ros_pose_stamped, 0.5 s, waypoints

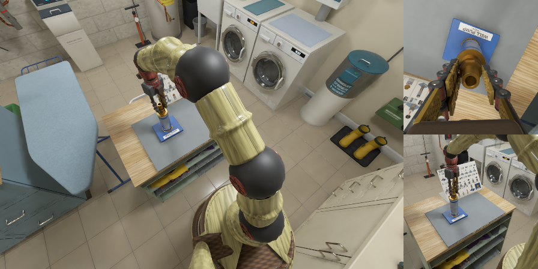R 639 296 1044, 0 1 -100, -72 70 1, 36. Camera 44 185 1732, 48 -10 -87, -19 -98 1
pose: {position: {x: 0.6385, y: 0.2965, z: 1.0440}, orientation: {x: 0.388, y: -0.921, z: -0.004, w: 0.000}}
gripper: {position: 0.0357}

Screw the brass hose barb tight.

pose: {position: {x: 0.6392, y: 0.2932, z: 1.0454}, orientation: {x: 0.334, y: -0.943, z: -0.001, w: 0.001}}
gripper: {position: 0.0489}
